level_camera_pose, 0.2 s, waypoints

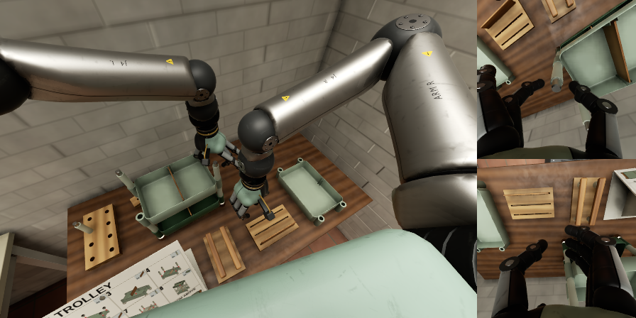R 35 539 238, -1 100 1, -86 0 -51, 28, tips 0 -24 145, 23 22 146, 0 22 147, -23 22 147. L -78 500 372, 4 100 0, -99 4 11, 39, tips 0 30 145, 23 -94 136, 0 -27 146, -23 -99 132. Base. Camera 830, 0 79 61, 100 0 0
R509635310499600501414500449028t500500500i500500500m500500500r500500500 L481625343504600500401504511039t500500500i500500500m500500500r500500500 B500500500

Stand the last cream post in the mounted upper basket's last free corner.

R509635309499600501414500449029t500499500 L478614342504600500401504511038t500499500i500493494m500499500r500497497
